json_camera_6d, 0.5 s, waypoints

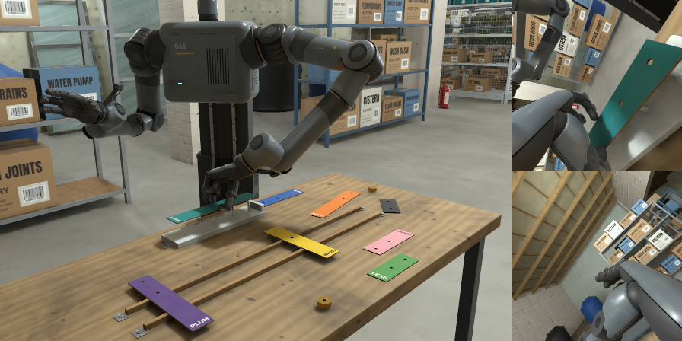R -455 -166 1157, 32 20 -93, -90 -25 -36, 96, tips 17 -13 122, 29 106 123, 6 107 125, -18 107 121. L -119 99 1279, -39 92 -7, 74 26 -62, 27, tips 18 -17 108, 27 -76 109, 6 -45 64, -14 -43 57. Base. Camera 525, -2 -96 -28
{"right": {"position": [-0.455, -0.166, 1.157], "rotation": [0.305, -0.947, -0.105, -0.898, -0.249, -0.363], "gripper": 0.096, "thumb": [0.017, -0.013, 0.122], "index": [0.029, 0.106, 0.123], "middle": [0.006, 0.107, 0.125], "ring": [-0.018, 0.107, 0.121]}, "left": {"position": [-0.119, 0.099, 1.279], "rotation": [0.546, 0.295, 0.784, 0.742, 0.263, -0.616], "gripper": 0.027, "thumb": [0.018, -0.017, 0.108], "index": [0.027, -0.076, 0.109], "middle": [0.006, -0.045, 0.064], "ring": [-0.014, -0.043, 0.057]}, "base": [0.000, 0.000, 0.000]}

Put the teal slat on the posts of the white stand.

{"right": {"position": [-0.455, -0.167, 1.157], "rotation": [0.304, -0.947, -0.104, -0.898, -0.249, -0.363], "gripper": 0.096, "thumb": [0.017, -0.013, 0.122], "index": [0.029, 0.106, 0.124], "middle": [0.006, 0.107, 0.125], "ring": [-0.018, 0.107, 0.121]}, "left": {"position": [-0.118, 0.104, 1.280], "rotation": [0.546, 0.296, 0.784, 0.743, 0.261, -0.616], "gripper": 0.011, "thumb": [0.020, -0.032, 0.104], "index": [0.026, -0.062, 0.104], "middle": [0.006, -0.045, 0.063], "ring": [-0.013, -0.043, 0.057]}, "base": [0.000, 0.000, 0.000]}
